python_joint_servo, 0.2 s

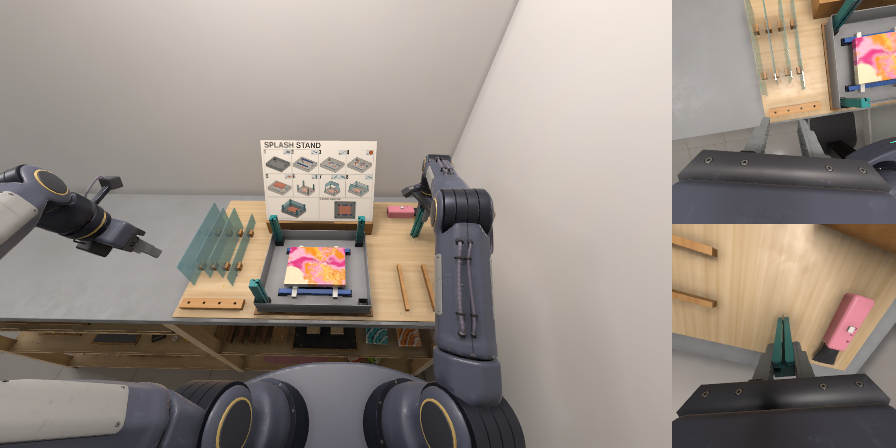R joints -5 60 -34 45 5 72 -122, 653 -326 128, 3 -9 -100, 94 34 0, 24. L joints -3 -3 -34 95 -9 67 -46, 368 447 302, 25 -6 -97, -26 -97 0, 40. Torso joints 577. Base. Head 0 47. Camera 53 1 730, 68 0 -73, 0 -100 0
right.servo_j([-0.090, 1.052, -0.586, 0.792, 0.083, 1.253, -2.137])
right.gripper.move(0.024)
left.servo_j([-0.059, -0.061, -0.588, 1.663, -0.150, 1.168, -0.808])
left.gripper.move(0.040)
torso.move(0.577)
base.move(0.000, 0.000, 0.000)
head.move(-0.001, 0.820)

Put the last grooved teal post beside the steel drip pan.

right.servo_j([-0.112, 1.018, -0.589, 0.788, 0.073, 1.298, -2.121])
right.gripper.move(0.000)
